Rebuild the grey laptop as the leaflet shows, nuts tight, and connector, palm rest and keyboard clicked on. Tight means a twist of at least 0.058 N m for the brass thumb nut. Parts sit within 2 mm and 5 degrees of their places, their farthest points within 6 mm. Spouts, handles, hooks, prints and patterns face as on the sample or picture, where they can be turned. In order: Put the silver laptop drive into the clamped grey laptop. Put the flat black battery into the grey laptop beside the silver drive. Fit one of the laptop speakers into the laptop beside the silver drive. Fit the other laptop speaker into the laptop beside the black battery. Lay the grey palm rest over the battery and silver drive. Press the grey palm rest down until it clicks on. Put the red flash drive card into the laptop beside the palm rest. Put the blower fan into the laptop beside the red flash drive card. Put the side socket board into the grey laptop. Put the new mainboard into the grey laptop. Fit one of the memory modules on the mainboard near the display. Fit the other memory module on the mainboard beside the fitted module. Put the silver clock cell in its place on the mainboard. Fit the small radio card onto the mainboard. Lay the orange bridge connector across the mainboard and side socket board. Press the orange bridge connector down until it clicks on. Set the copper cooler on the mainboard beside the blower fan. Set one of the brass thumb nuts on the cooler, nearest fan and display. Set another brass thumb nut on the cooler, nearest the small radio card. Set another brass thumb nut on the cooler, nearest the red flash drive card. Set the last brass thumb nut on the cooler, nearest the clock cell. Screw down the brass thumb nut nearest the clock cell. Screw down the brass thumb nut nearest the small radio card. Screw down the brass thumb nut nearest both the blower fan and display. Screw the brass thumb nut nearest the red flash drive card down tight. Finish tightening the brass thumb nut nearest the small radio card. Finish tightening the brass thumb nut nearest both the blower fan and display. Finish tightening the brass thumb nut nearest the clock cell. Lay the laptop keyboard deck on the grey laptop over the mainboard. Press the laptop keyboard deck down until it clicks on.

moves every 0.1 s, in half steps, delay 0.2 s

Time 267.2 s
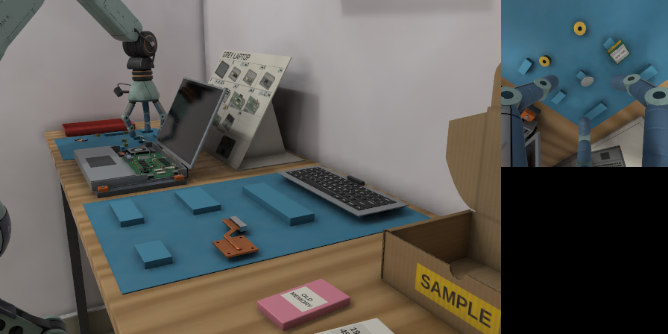C516 R422576613501600496575502566073t500455647i539522646m461522646e383464554

R506508483489472497500
R503508489492482497500
R500506494496490498500
R500504497
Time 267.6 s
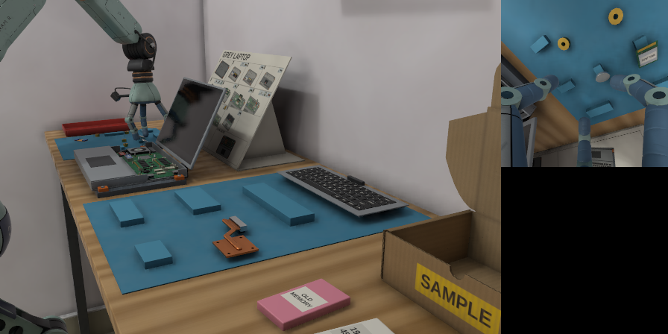C516 R423577609505599488560506580073t500455647i539522646m461522646e383465555

hold
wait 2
R500502500
R500506500
R500508500
